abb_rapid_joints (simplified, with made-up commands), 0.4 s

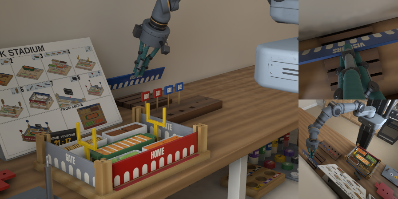R joints 27 -18 72 54 2 32 -56, 828 -148 121, 48 1 -88, 46 -86 24, 11. Torso joints 911. Base. Camera -331 953 456, 68 -68 -27, -71 -71 0
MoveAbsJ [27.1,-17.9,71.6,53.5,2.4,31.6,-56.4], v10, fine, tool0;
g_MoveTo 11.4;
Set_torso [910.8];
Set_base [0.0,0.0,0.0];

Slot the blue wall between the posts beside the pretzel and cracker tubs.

MoveAbsJ [26.4,-17.4,58.2,57.4,-3.2,43.0,-56.4], v300, fine, tool0;
g_MoveTo 5.8;
